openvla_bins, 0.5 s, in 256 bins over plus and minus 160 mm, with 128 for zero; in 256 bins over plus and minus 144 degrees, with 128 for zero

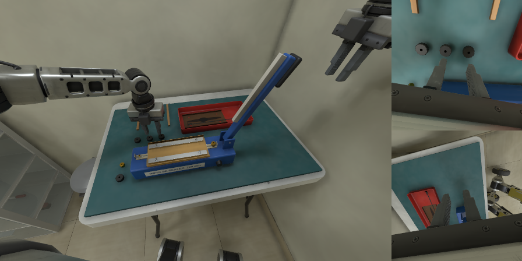R 358 -145 372, 0 68 73, 19 72 -67, 24. L -167 2 575, 0 69 73, 100 -2 2, 37. Base. Head 9 47. Camera 496, 0 -68 -73

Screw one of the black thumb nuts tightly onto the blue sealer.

128 128 128 128 128 128 55 109 134 142 128 122 122 86 128 128 128 128 128
